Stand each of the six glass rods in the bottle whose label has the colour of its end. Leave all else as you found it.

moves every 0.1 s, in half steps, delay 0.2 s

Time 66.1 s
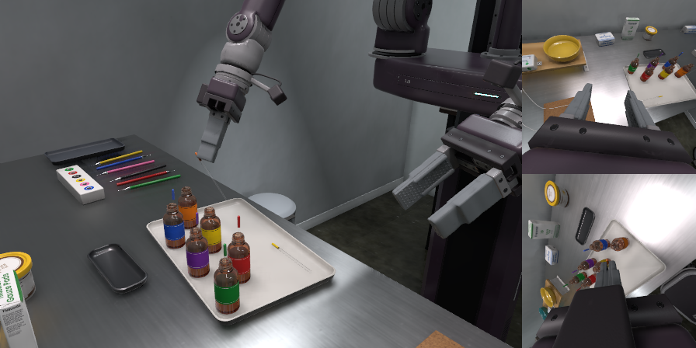C524 R479570420464584460505544590003e534468472 L546562355423559477474503596059e610465393

R492478500522488530500
R492482500522490530500
R490482499522490530500
R492486500525490528500
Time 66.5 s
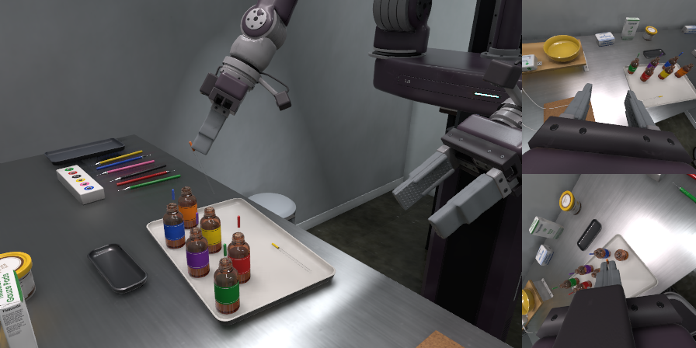C524 R476565419448580470488528595003e538467469 L546562355423559477474503596059e610465393

R492488500525492527500
R492488500524494524500
R491488501521496521500
R495492503513498512500
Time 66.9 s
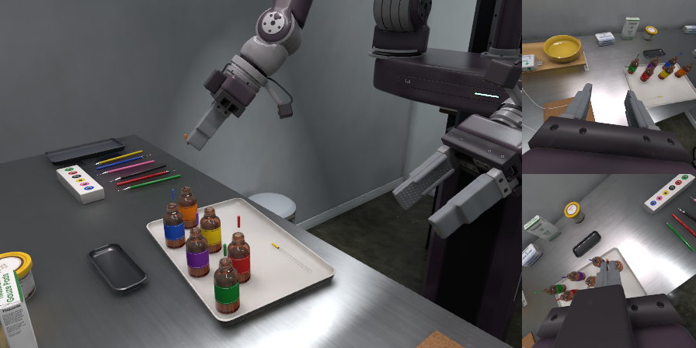C524 R474563419435573480478506597003e541467464 L546562355423559477474503596059e610465393

hold
R502498501499500502500
hold
hold
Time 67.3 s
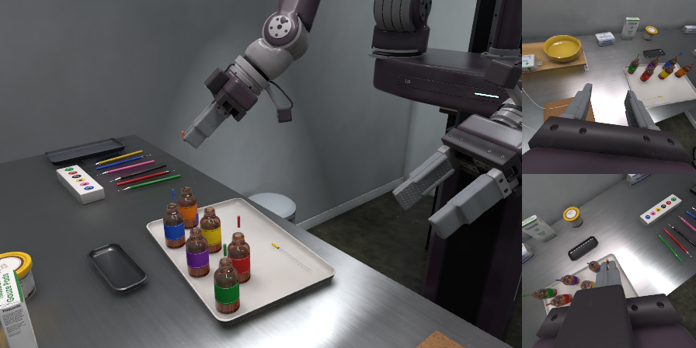C524 R473562419431570484477499597003e541467462 L547562355423559477474503596059e610465393

hold
hold
hold
R501500504
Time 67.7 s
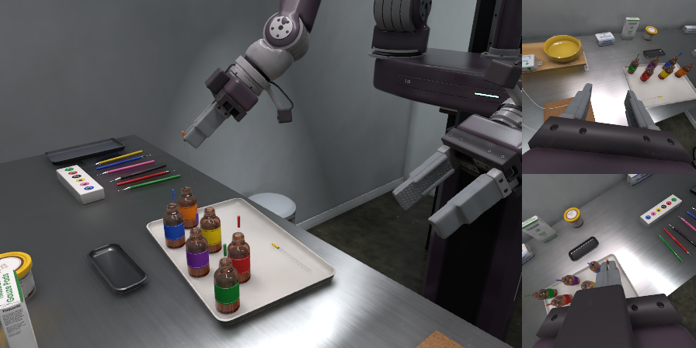C524 R473562419430570484477500597003e541468462 L547562355423559477474503596059e610465393

hold
hold
hold
R499498502498500506500
